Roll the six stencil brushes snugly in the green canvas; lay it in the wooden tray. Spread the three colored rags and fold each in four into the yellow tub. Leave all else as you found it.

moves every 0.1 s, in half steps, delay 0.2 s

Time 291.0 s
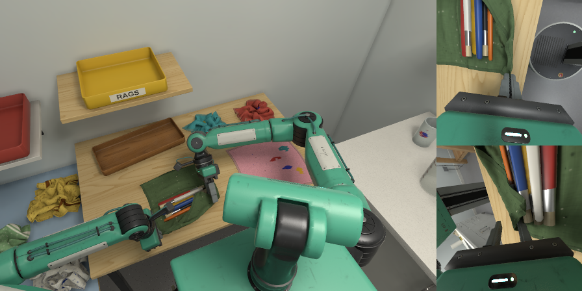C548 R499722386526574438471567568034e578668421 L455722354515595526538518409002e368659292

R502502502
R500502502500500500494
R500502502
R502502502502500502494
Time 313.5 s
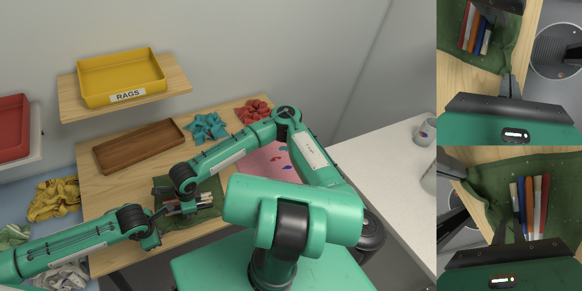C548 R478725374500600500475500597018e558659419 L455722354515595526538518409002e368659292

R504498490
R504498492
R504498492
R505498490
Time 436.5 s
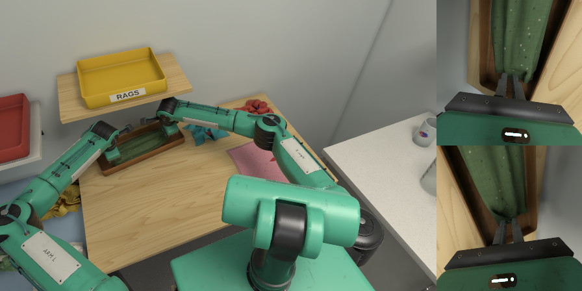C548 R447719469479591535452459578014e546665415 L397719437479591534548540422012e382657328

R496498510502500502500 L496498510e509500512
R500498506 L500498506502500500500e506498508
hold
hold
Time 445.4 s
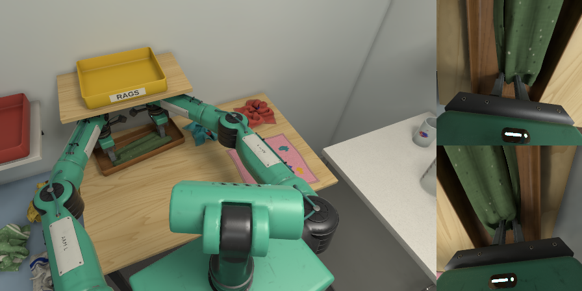C548 R441726471503600494448507585014e516667420 L395726440504600495552494415020e399665349

hold
R502502498500500500497 L500502496500500500497
L502502496500500500494
R502504498502500500497 L502504496500500500494
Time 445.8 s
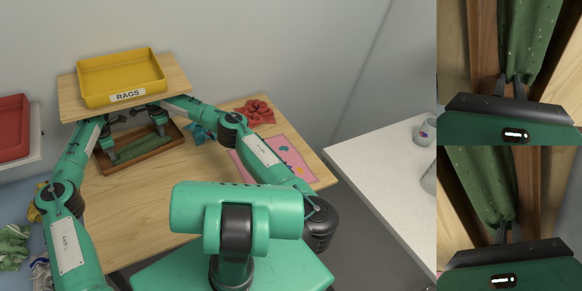C548 R441726471503600494448507585009e515667419 L395726440504600494552493415015e399665349

R502502498 L500502498500500500496
R504504498500500500497 L500502498500500500497
R502502498
L500502496500500500497
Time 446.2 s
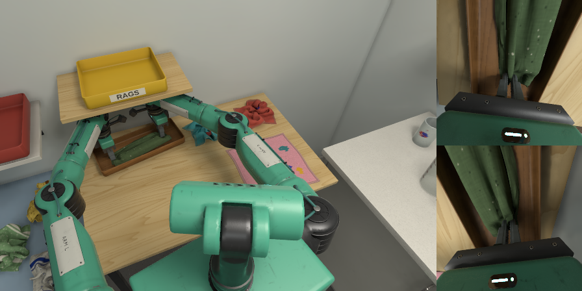C548 R441726471503600494448506585004e516667420 L395726439504600494552493415006e399665349

R502502496500500498504
hold
hold
hold
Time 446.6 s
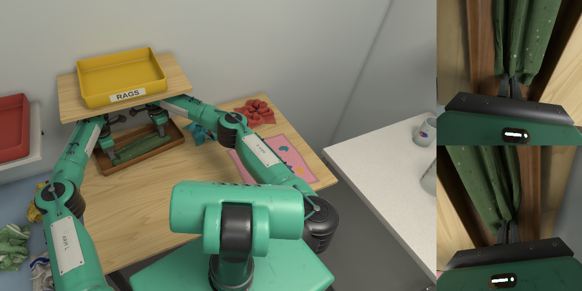C548 R441726471504600494448507585005e515667419 L395726440504600494552493415004e399665349

R502500498508500504490 L500500498506500504500
R504500498514500507500 L500498496512500509500
R504496498519500511500 L500494494519500513500
R504492496523502515500 L500490496523500515500
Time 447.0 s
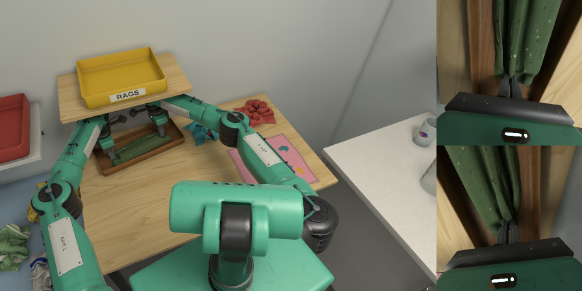C548 R441726471502600498447503585004e517667420 L395726440502600497552496415004e398665348

R504490494527502517500 L502488496525500515500
R506488494527500517500 L502486494527500515500
R506486494525500517500 L502484494527500515500
R506484492525500515500 L502484494525500515500
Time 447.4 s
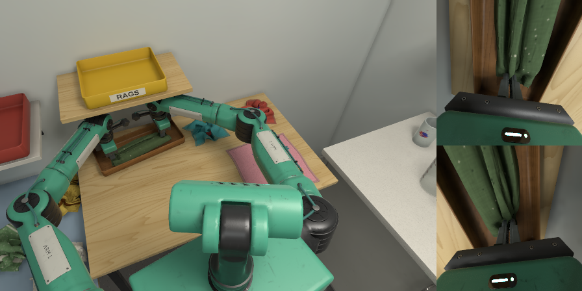C548 R442725470492598515449483584004e531668425 L395724439491599514552517416004e387663340

R505482490525500515500e544496508 L504484494525500515500e475486477
R507482490523498513500e540496506 L504484494523500513500
R507484490517500511500e528496505 L504486494517500511500
R504490492510500507500 L502490496510500507500
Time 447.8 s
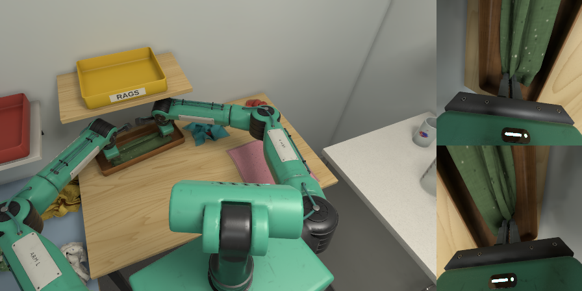C548 R443722469481592533452462579004e543667428 L396721438480593532549538421004e379661333

L502494498506500504500
R502496498502500502500 L500496498
hold
hold
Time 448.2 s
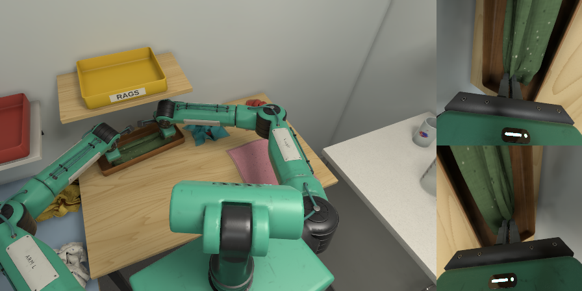C548 R443720468476589539454455576004e548666429 L396719438476589539547545424004e376659330

hold
hold
R500500500 L498498498
R498500502 L498498500
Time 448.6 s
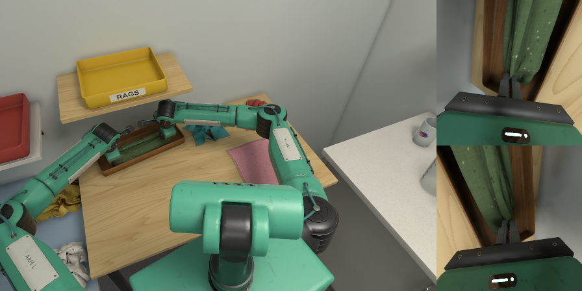C548 R444720468476589539454454576004e549666429 L396719438476589539547545424004e376659330

hold
hold
hold
R504490494506500504500 L502492496506500504500
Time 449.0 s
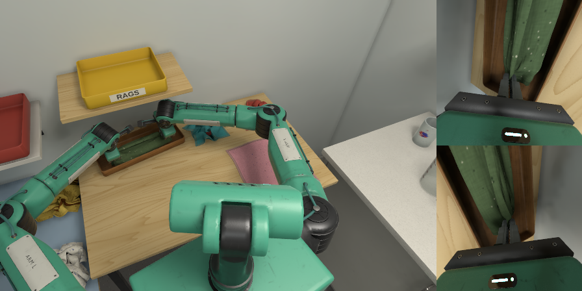C548 R443720468476589539454454576004e548666429 L396719438476589538547545424004e377660330

R505484490512500507500 L504486494512500507500
R507476488518500509500 L505478490519500511500
R509470486523500511500 L507474488523502515500
R509468486521500513500 L505472488521502513500
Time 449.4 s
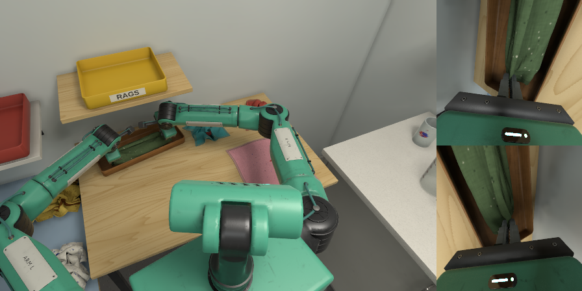C548 R444719467473586544455448573004e551666429 L396718438473586544545551427004e375659329

R507468486519498511500 L505470490518500509500
R505468490516500509500 L506468492514500509500
R505468490514500507500 L505468490512500509500
R507468488512500507500 L507466488512500507500
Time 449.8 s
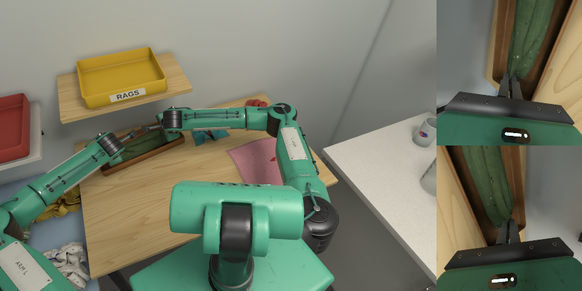C548 R446712464466576556460435564004e557665430 L397712436466576556540565436004e372658324

R507468488512500507500 L509468486512500507500
R507470486510500507500 L507470486512500505500e494488490
R507472486508500506500 L507474486510500505500
R505478490508500504500 L507480490506500504500
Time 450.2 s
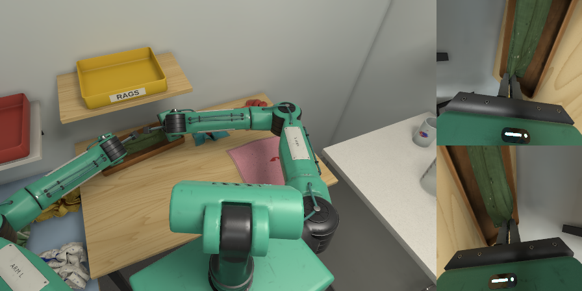C548 R447706462462568562464427558004e560665430 L399705433462568562535573442004e370656322

R504486492506500504500 L506486492504500504500
R502492494
hold
hold
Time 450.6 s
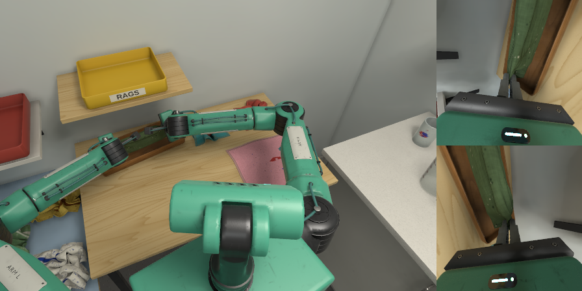C548 R448702460460564565466423555004e563664430 L400701432460564566533577445004e369654320

R502498498
R504498496 L502496494
R509494486 L509494484
R519490471500500500500e508494500 L518490469500498498500
R528488455498500498500e516492499 L528488453498498498500
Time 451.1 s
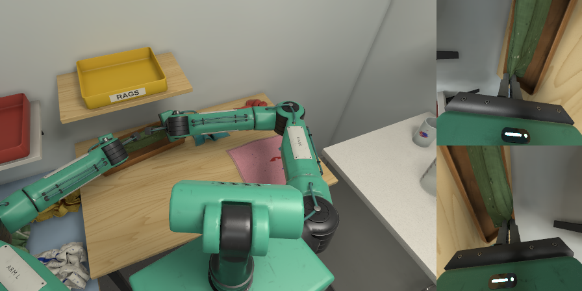C548 R448702460460564565466423555004e563664430 L400701431460564565533577445004e369653320

R535492444496498498500e526492499 L535488442498496498500
R539496438494494498500 L539494438496494496500
R539498438494492496500 L537498438494492496500
R533496444494488494500 L537496440494492496500
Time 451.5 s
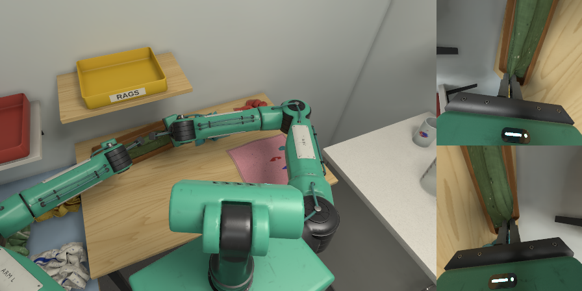C548 R455701450460566564465425556004e567662429 L407700421460566564536575445004e367652317

R526498453492484492500 L539500438494490496500e502494504
R522500461490480491500 L541500438492484494500e509492514
R518502467490478491500 L543500440490480491500e515494521
R517506473490478491500 L545502442490478491500
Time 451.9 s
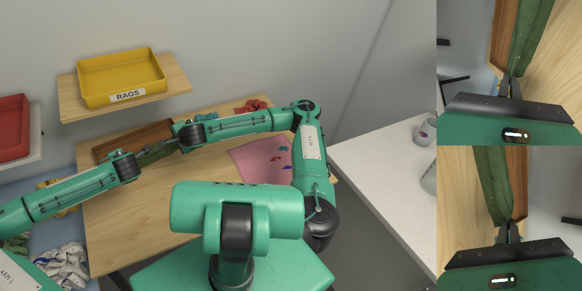C548 R461700439457571555456430556004e575661429 L415700408458570558542572444004e367651316

R513506475490476491500 L545504442490478491500
R509504480489476489500 L545506444490478491500
R507504482491476488500 L543506448490478491500
R501506482493476488500 L540506450491474488500e523492529
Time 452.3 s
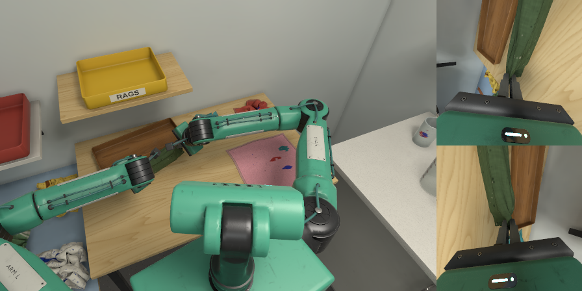C548 R465702433454579542441438552004e581660428 L424701395455577545555564447004e370651321

R499506482493476488500 L540506450493474488500e519476523
R495506482493476488500 L540506452493474488500e519466521
R493506482495476488500 L538506454493474486500e521470519
R489506483495476488500 L536506458493474486500e521468517
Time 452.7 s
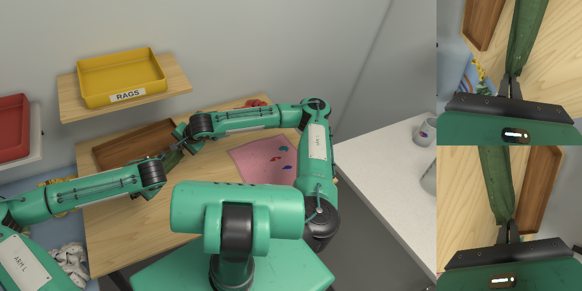C548 R465704430455585529428447544004e582658427 L433702385454583532569556455004e374649327

R487506483493476488500 L534508460493474488500e521470517
R487506483493476488500 L534506462493476488500e519474515
R487504483495476488500 L534506464493476488500e519472513
R487504483497474488500 L534506468495474486500e515488511
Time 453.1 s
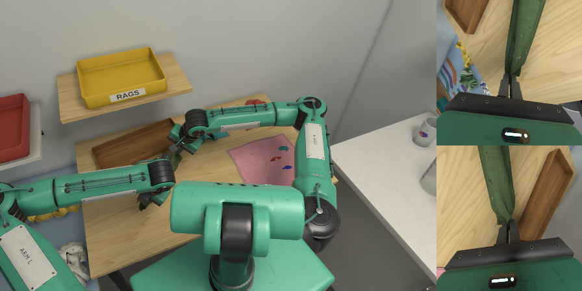C548 R462705427458589517416455532004e578657428 L441704377457588519582547467004e379642331

R487504485497476488500 L533506472497474486500
R483504485499476488500 L531506472497474486500
R481504483499476488500 L533504474499474488500
R481506483499476488500e460494504 L533506476499474488500
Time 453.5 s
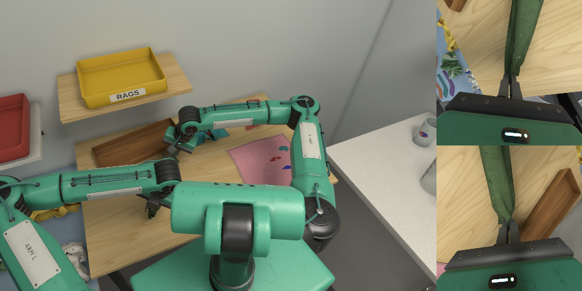C548 R460707424464593507408464517004e573657429 L448706370463593509591538482004e383640334

R479504483499476488500e454490502 L533506478499474486500
R477504483501474488500 L531506480499474486500
R477506481501474488500 L527506483499474486500
R475502483499476488500 L523502487499474488500
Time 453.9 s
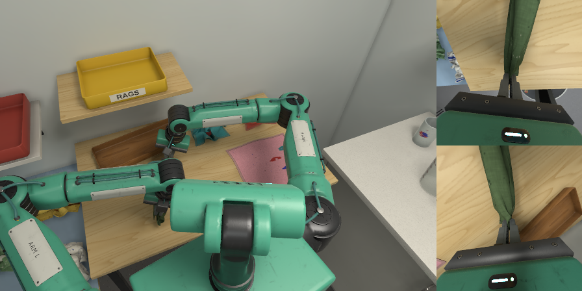C548 R455709421472596501404472499004e564655430 L456708366471596502596529500004e384643336

R475506483501476486500 L519506487501476486500
R473508483503478486500 L515508489503476484500
R471508481503478486500 L512510491503476484500
R471508481505480486500 L512510493503478484500
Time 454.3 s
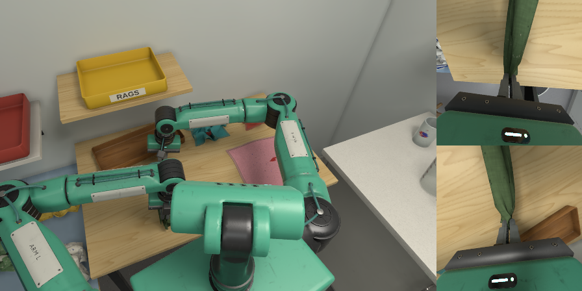C548 R450710418482598497404482481004e554655430 L460709364481598497596519518004e383647336

R473508483505482486500 L510508494505482486500
R479506487504486490500 L506506496505486490500
R486502491502490494500 L504504496502490492500
R494500494502494496500 L504502498500494496500
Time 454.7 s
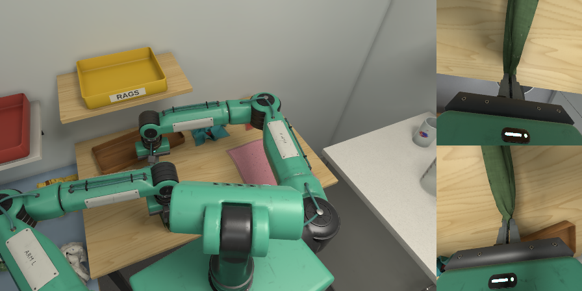C548 R444712414493600498406493467004e541654428 L462711362493600498594508533004e380652333

hold
L502498498
hold
hold
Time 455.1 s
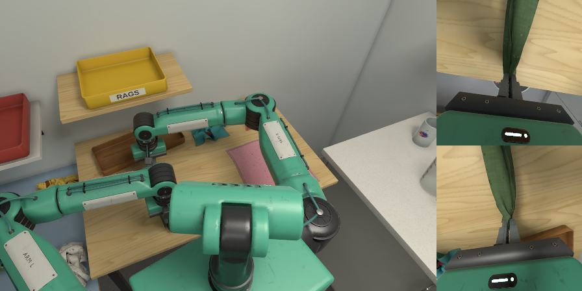C548 R442713414496600498407495463004e537654427 L463712362495600498593505537004e378653332

hold
R496502496502500498500 L496502496502498496500
R490506495502498494500 L492506494504498494500
R482508491504496490500 L486512491505498490500
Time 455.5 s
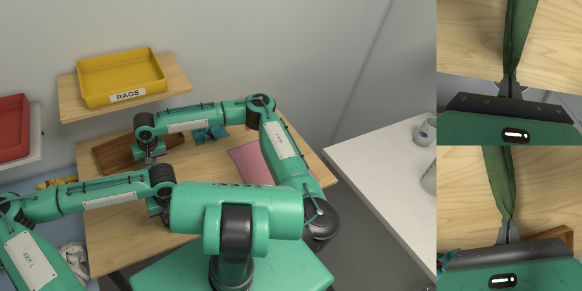C548 R442713414496600498407495464004e537654427 L463712362496600498593505537004e378653332

R479510489505496488500 L479514489505498488500
R477510487505498490500e451492484 L477512487505498488500
R477510487505500490500 L477508487505500490500
R477508487505500490500 L479508487504500490500
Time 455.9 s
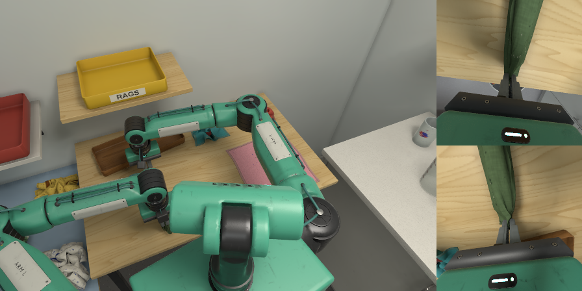C548 R438715412503600501408503461004e530654425 L459715361503600502592496538004e373657325

R477508487506500492500 L479510489504500490500
R477510489504500492500 L477510489504500492500
R477510489504500492500 L477510489504500494500e480508459
R477512489504500494500 L479510489502500494500
